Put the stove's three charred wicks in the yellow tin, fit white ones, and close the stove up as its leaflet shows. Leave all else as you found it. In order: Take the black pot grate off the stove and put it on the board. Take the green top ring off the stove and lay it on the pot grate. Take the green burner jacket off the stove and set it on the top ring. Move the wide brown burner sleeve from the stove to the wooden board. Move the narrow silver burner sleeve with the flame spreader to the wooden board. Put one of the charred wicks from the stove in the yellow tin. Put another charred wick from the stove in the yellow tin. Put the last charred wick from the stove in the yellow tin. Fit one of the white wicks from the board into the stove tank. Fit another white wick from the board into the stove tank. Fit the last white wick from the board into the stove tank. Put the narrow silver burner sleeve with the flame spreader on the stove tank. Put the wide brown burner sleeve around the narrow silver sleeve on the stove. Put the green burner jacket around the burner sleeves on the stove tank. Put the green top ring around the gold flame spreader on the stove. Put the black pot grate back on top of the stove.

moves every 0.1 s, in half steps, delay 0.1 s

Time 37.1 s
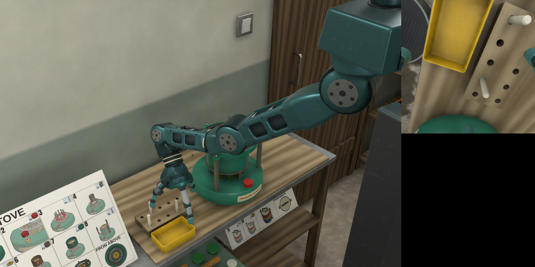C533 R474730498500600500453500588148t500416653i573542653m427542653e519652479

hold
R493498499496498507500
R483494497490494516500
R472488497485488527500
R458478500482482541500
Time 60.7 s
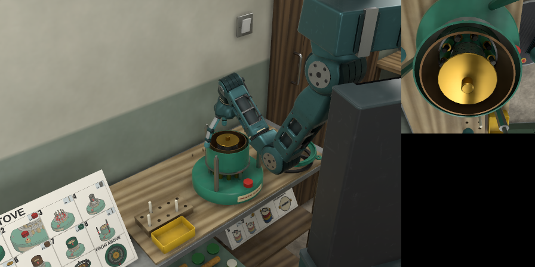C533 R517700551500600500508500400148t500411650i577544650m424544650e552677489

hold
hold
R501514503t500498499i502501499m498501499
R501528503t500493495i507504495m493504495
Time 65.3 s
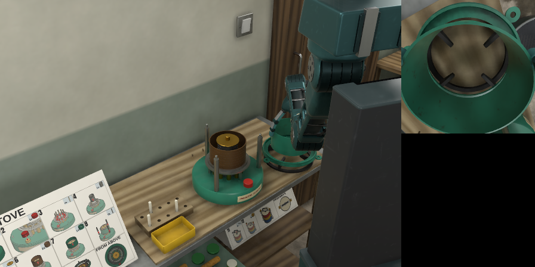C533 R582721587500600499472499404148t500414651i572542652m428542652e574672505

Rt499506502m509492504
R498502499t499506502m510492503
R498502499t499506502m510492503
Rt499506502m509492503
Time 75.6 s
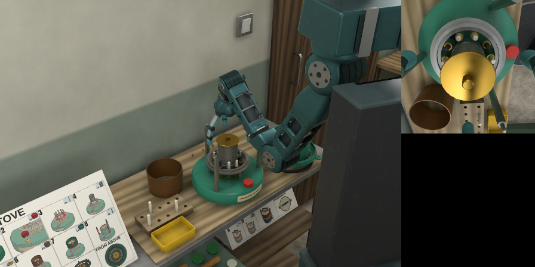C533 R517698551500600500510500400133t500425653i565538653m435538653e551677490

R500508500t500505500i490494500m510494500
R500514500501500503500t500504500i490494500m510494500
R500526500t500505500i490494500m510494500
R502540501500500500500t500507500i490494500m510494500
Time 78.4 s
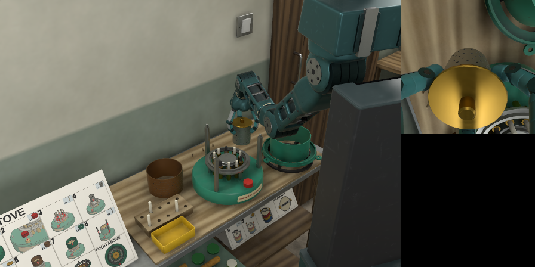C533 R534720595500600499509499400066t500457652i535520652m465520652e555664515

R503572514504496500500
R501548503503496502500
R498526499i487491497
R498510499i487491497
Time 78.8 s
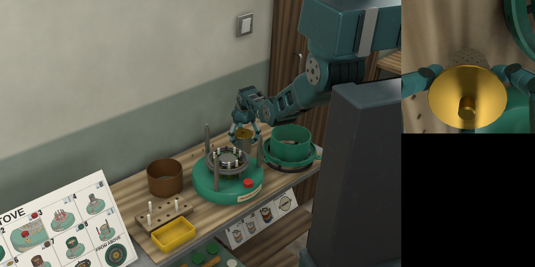C533 R536736599499600499512499401066t500457652i535520652m465520652e555658521

Ri487491497
Ri487491497
Ri487491496m512492496
Rt500503500i493495499m506496499
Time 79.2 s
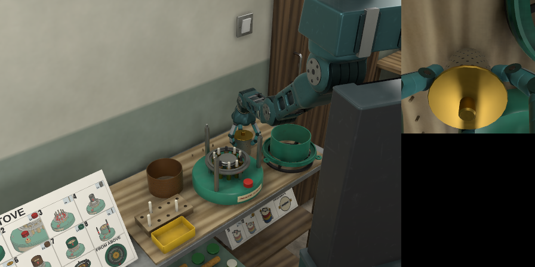C533 R536737599499600500512500401066t500457652i535520652m465520652e555658521

R500502500t500499500i499500500m500500501
Ri501500500m499500500
R500500500t500498500i501501500m499501500
Rt500498500i502501500m499501499
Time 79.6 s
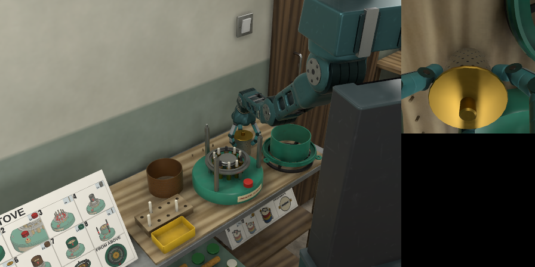C533 R536737599499600500512500401069t500456652i537521653m464521653e555658521

R500498500t500497500i502501500m498501500
R500484500500502500500t500492500i509505500m491505500
R500464500500506500500t500489500i511506500m488507500
R501446498500516500500t500492501m490506500
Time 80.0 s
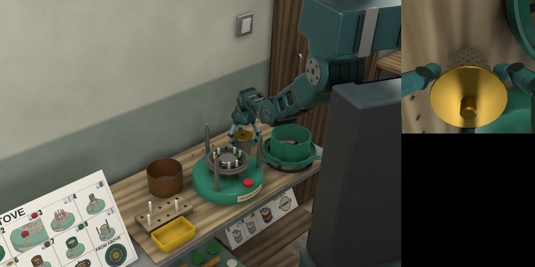C533 R536735599499600500511500401075t500452652i539523653m461522653e555659520

R499430497500526500500
R499428486498534499500t500499500
R498434466498536499500
R494444449498538499500
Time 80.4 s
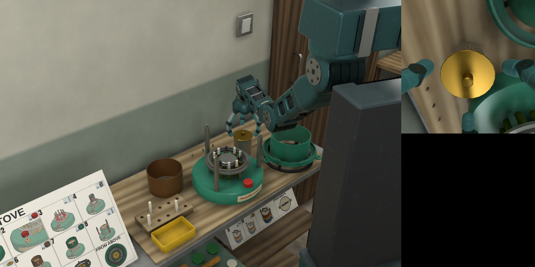C533 R536720597499600500490500400095t500444653i548528653m452528653e554663515

R489456437498538499500
R483464431498536499500
R477472430498536499500
R469476432498538499500
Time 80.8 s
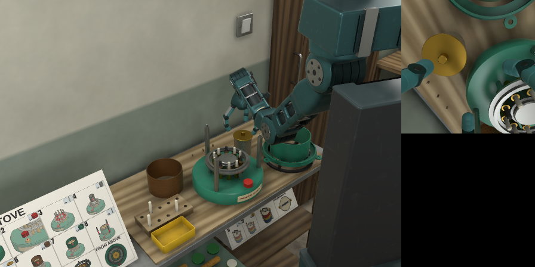C533 R534711585499600501467501406095t500444652i548528653m451528653e552668509

R461478434498538499500
R453480439498536499500
R447482444498536499500
R448492454498534499500
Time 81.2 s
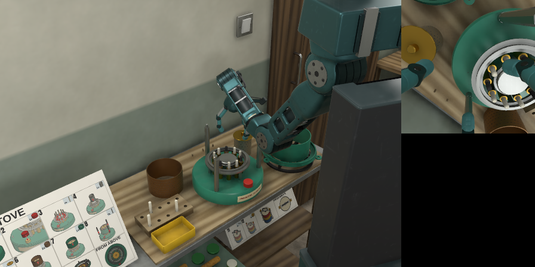C533 R524706570499600501439501420095t500444652i548528653m451528653e546670502

R459508468497528501500
R475530483497524501500
R490550494498526499500
R498546499498522499500
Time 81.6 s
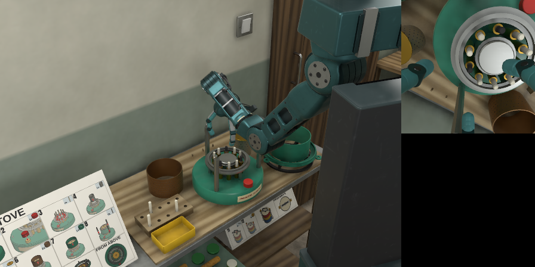C533 R517709564500600501424500435095t500444652i548528653m451528653e542669501

R500522500
hold
hold
R500500500t500503500i498499500m502499500
R500502500t500509500i493496500m507496500
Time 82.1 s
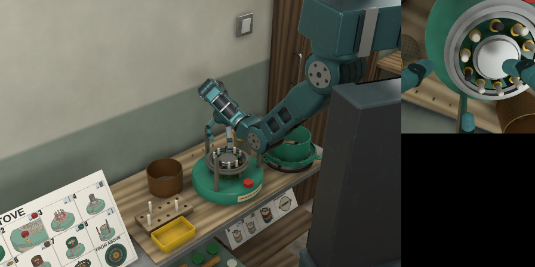C533 R517714564500600500419500441095t500444652i548528653m451528653e542668501

R500504500t500512500i490494500m510494500
Rt500512500i490494500m510494500
R500502500t500512500i490494500m510494500
R500502500t500512500i489494500m511494500
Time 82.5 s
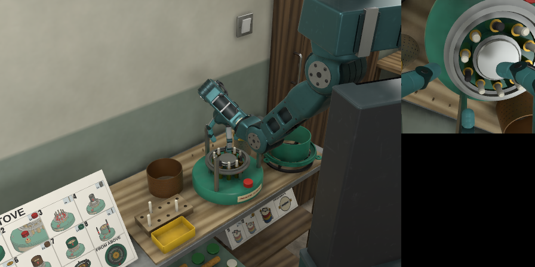C533 R517714564500600500419500441075t500455652i540523653m460523653e542668501

R500504500t500512500i489494500m511494500
R500504500t500512500i489494500m511494500
R501512498t500512500i489494500m511494500
R501520498t500512500i489494500m511493500
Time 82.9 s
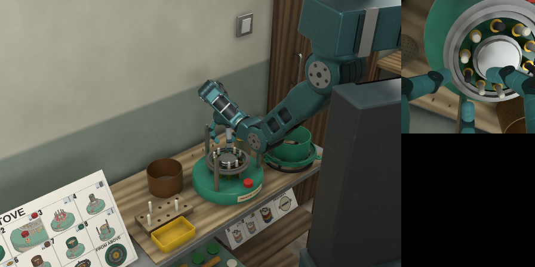C533 R517715564500600500419500441047t500470652i528516653m472516653e542668501

R500522500t500512500i489494500m511493500
R500518500t500512500i489493499m512493499
R500510500t500502499i497498498m504498498
R500506500t500505498i492496497m508496497
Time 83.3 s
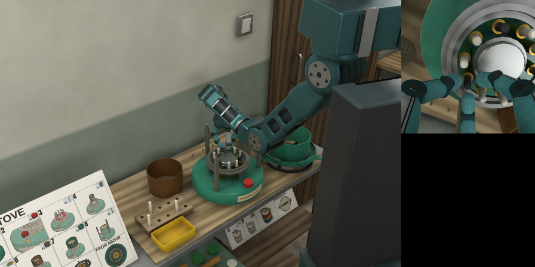C533 R517719564500600500419500441015t500486653i514508653m486508653e542669501

Rt500503500i497498500m504498500
R500502500t500503501i498499501m502499501
R500502500t500500501i501501501m499501501
R500500500t500501499i498499498m502499498
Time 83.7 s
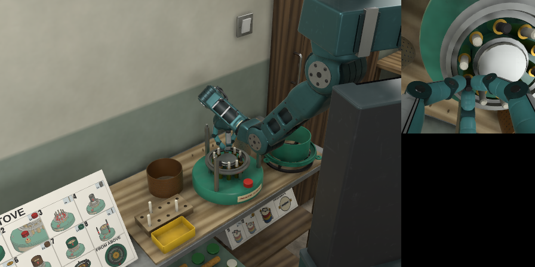C533 R517720564500600500419500441008t500488653i511507652m489506652e542669501

R500484500499498502500t500504497i494496496m507496496
R500460500499494502500t500507496i491495495m510494494
R500432500500486500500m508495495
R499416497501478498500i492495496m508495496
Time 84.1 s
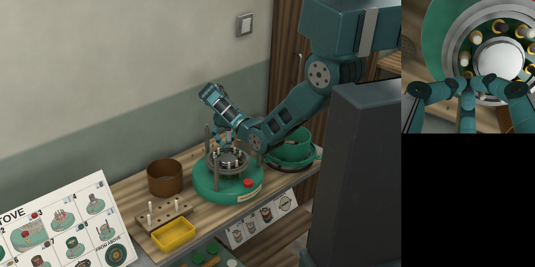C533 R517716564499600500421499439006t500489651i510506651m491505651e542669501

R492424483500474500500
R481444465500476500500t500506497
R465468439500474500500
R451486419498470499500
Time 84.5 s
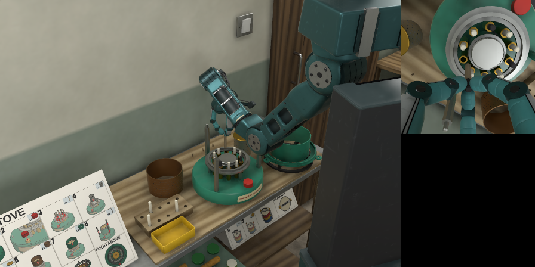C533 R514700559499600501434500425005t500489651i510506651m491505651e541670497

R444498407498468499500
R445506403499468502500
R446514404495470509500
R447516407488472516500
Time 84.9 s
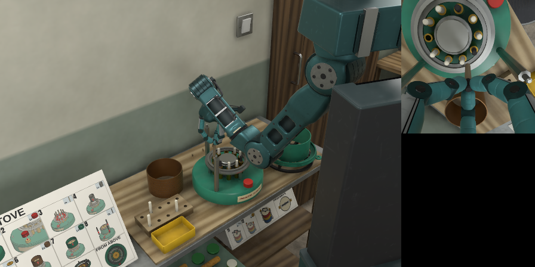C533 R504699541499600500451500413005t500489651i510506651m491505651e540673488

R448518409486472519500
R448520409486472522500
R446522408486476522500
R447522407488478523500
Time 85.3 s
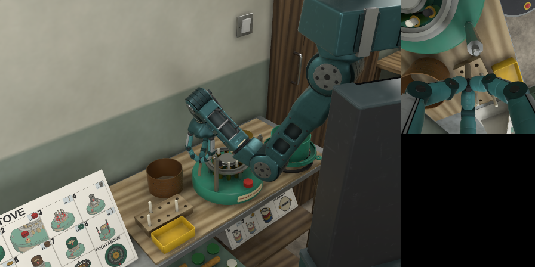C533 R491704519486598490473486405005t500489651i510506651m491505651e544678478

R447526407487478525500
R448528409489478526500
R448534412490480524500
R450540413492480525500
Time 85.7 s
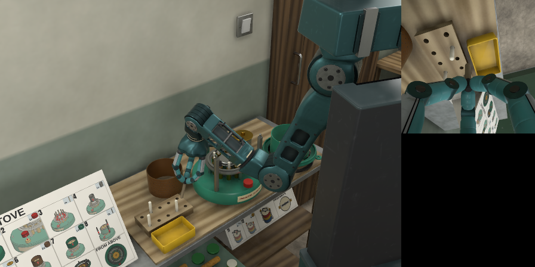C533 R480708501473594480490477403005t500489651i510506651m491505651e548680472

R455552421493480524500
R461562434495482520500
R476572459498486515500
R490576482501490510500
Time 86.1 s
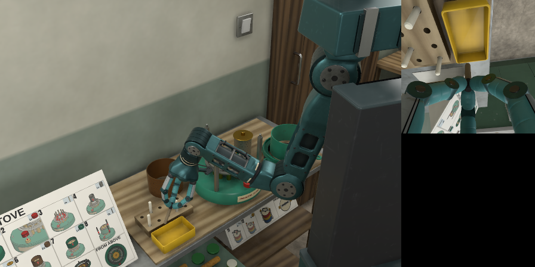C533 R469721482462587470510472405005t500489651i510506651m491505651e555683466

R498564496501494506500
R499546502
R501524503
Ri493494496m508494495
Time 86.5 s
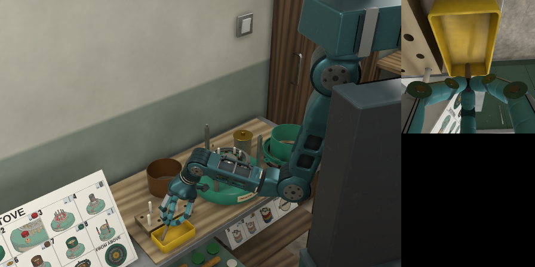C533 R469733481460586469515472405005t500489651i510506651m491505651e558683465

hold
Ri493494496m508494495
Rt500504498i495496497m506496496
R500502500t500501499i498499499m502499499
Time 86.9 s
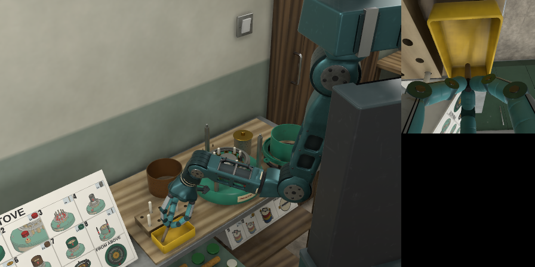C533 R469733481460586469514473405005t500489651i510506651m491505651e558683465

Rt500499500i501500500m499500500
R500502500t500499500i501501500m499501500
R501500503t500498500i502501500m498501500
R504482512502502497500t500498500i502501500m498501500
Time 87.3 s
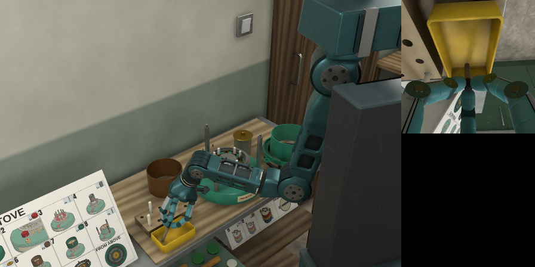C533 R469733481460586469514473405008t500488651i511506651m489506652e558683465

R508460526502506492500t500494500i505503500m495503500
R516444547504510486500t500488501i511506501m489506501
R522438563507512481500t500486501i512507501m488507501
R530436574510512476500m490506501
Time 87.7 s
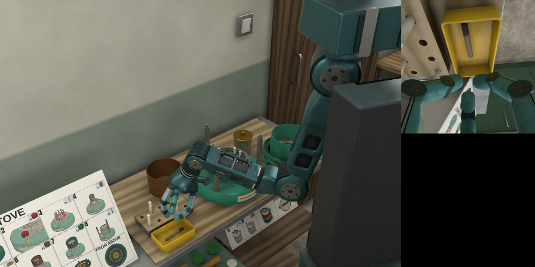C533 R471725489465590473507474404024t500479652i518510652m483510652e553682468

R533436576513514475500
R536438576512514477500t500498500
R541440574512514477500
R544442574513514475500
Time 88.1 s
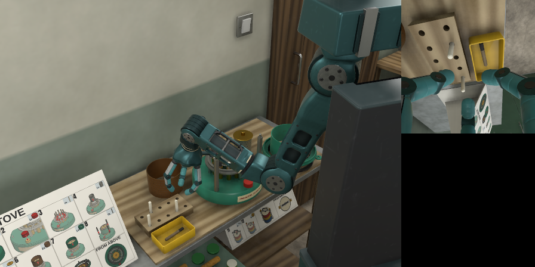C533 R479711505478596484494482402041t500471652i525514652m475514653e545679474

R547442573515514476500
R551446574516514477500
R556452574516514477500
R563460574510514483500
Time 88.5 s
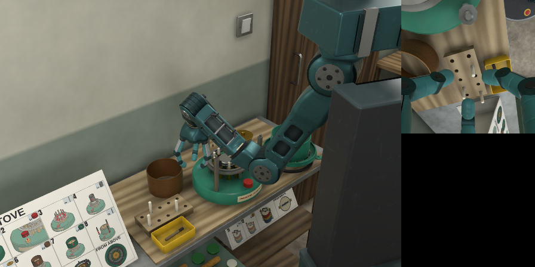C533 R490700521494600496482495402041t500471652i525514652m475514653e539676480

R567472571506514490500
R565494566502516497500
R560518555501520498500
R548548541501522498500
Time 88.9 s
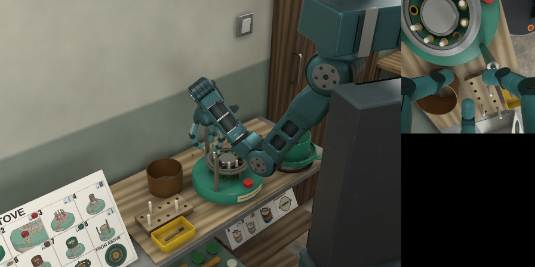C533 R502695534499600500472499404041t500471652i525514652m475514653e541675485

R533570527501522498500
R518576516500520500500
R507566507502518501500
R503540502
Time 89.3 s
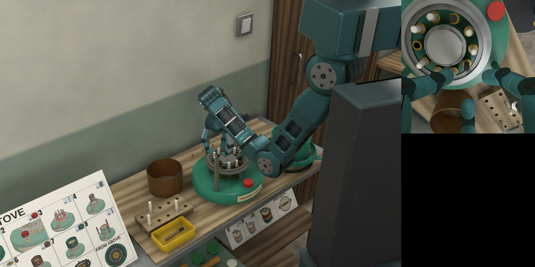C533 R510710541500600499456499410041t500471652i525514652m475514653e548678484

R500514500
hold
hold
R500514500t500503500i498499500m503498500
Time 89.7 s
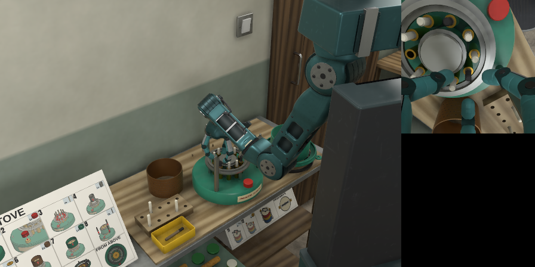C533 R510714541500600500453500412041t500471652i525514652m475514653e548678483

R499528497t500508500i493496500m508496500
R499530497t500512500i490494500m511494500
R500524500t500512500i490494500m511494500
R499514502t500511500i490494500m510494500
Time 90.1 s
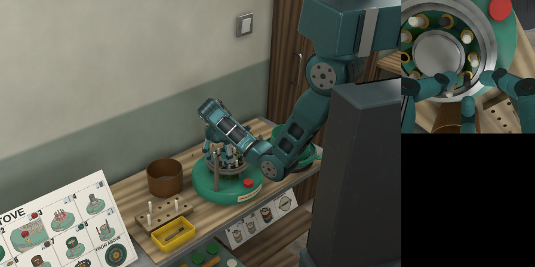C533 R510719541500600500453500412024t500480653i518511653m482510653e549679482

R500508500t500503499i496498499m504497498
Rt500506497i492495496m509495495
R500502500t500502500i497498500m502499500
R500502500t500503499i497498499m503498499
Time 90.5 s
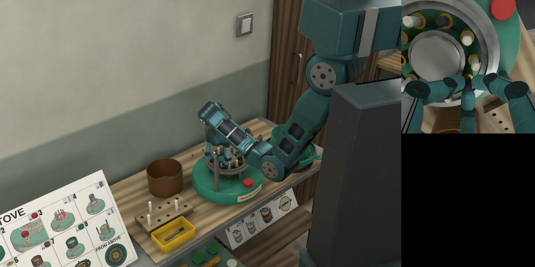C533 R510720541500600500453500412009t500487652i511507651m490506651e549679482

R502500501t500505498i494497497m506496497
R502482501t500508496i490494494m510494494
R500458500501496498500
R500434500501492498500i491495495
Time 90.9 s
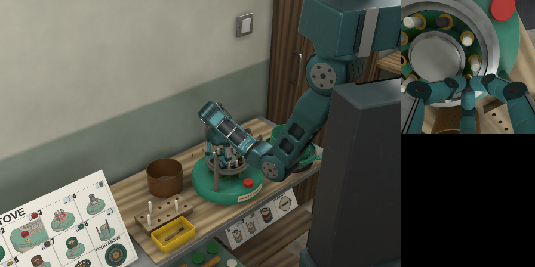C533 R510718541500600500453500411005t500488651i510506651m491505651e549678482

R497422498498488499500
R485432491497486501500
R469456478500486500500
R445480459500486500500
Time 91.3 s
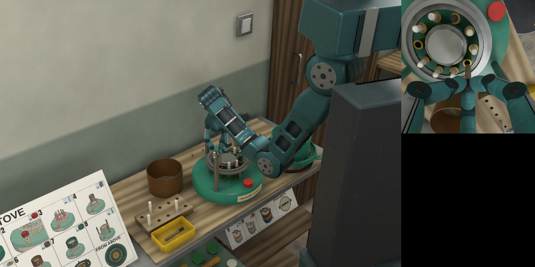C533 R509704540500600500460500408005t500489651i510506651m491505651e546677485

R423496441499484502500
R416506430495482504500
R419516425491480511500
R427522420487480520500
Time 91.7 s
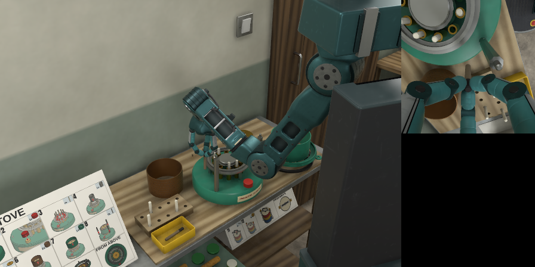C533 R495702529499600499472499404005t500489651i510506651m491505651e540676481

R434524417483480527500
R439524416482480529500
R443528413481482531500
R448534409481482531500
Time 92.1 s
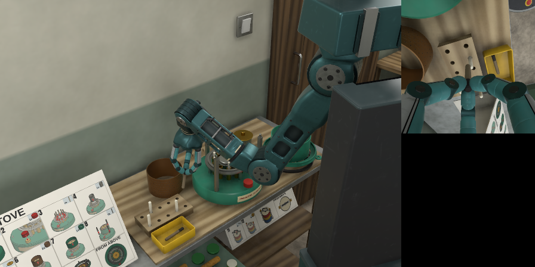C533 R479707511483598488488485402005t500489651i510506651m491505651e541677476

R453540408484482530500
R462550413488482528500
R470560426492484525500
R484570453495488520500
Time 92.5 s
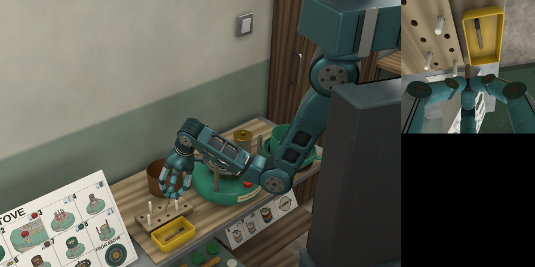C533 R468717489465590472507473404005t500489651i510506651m491505651e550681468

R494572480498492511500
R499562494500496504500
R500546500
R502526501
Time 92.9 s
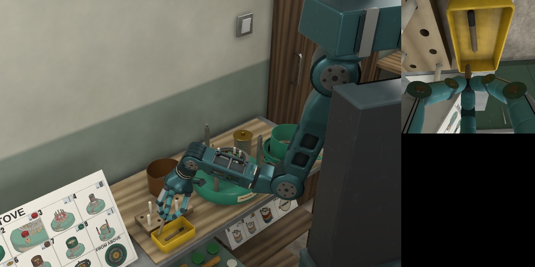C533 R466730484461587469514473405005t500489651i510506651m491505651e554682467

hold
hold
hold
R499500502t500503499i496498498m505497498
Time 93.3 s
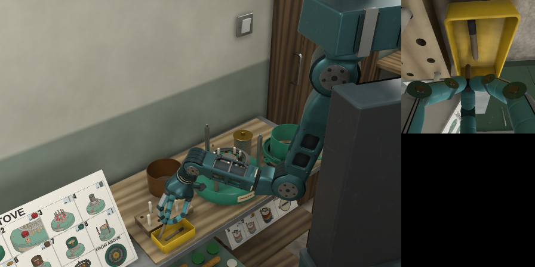C533 R466733484461587469514473405005t500489651i510506651m491505651e554682467

R499502502t500499500i499500500m501500500
Ri501500500m499500500
R500498500t500499500i501501500m499501500
R502476504498502499500t500498499i502501499m498501499
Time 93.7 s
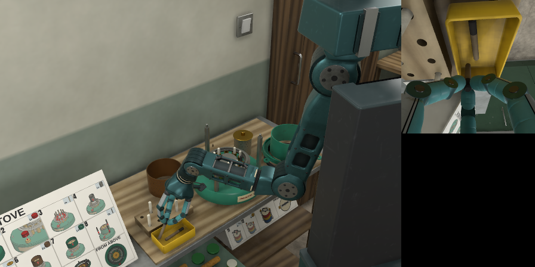C533 R466733485461587469514473405007t500487652i510506652m490506652e554682467

R508450510499506497500t500497500i503501500m498501500
R518426528502508492500t500491500i508505500m491505500
R528416546504508486500t500486501i513507501m487508501
R538420561506510483500m487507501
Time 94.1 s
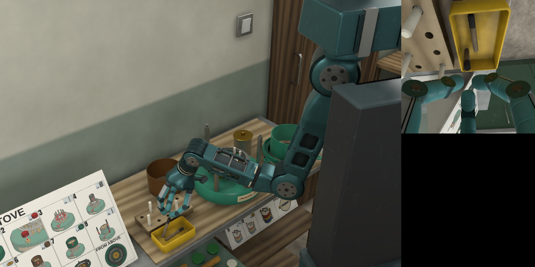C533 R469722489463588472509473404019t500481652i515509651m486508651e552682468

R547430569508510479500
R555438576511510478500t500497500
R558444578511510478500i502501500
R562452578512510477500
